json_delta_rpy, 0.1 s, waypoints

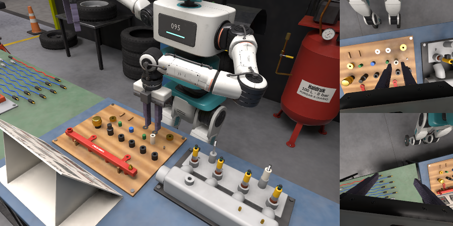R 350 -460 308, 0 0 -100, 26 97 0, 128. L 426 148 92, 0 1 -100, -13 99 1, 34. Base. Camera 897 636 651, -61 -53 -60, -67 74 4

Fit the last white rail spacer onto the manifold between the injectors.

{"right": {"position": {"x": -0.3, "y": -0.6, "z": -0.1}, "rotation": {"roll": -0.1, "pitch": 0.2, "yaw": 0.4}}, "left": {"position": {"x": 0.4, "y": -0.9, "z": -17.3}, "rotation": {"roll": -0.4, "pitch": 0.1, "yaw": -0.6}}, "base": {"forward": -0.3, "left": 0.0, "turn_left": 0.0}}
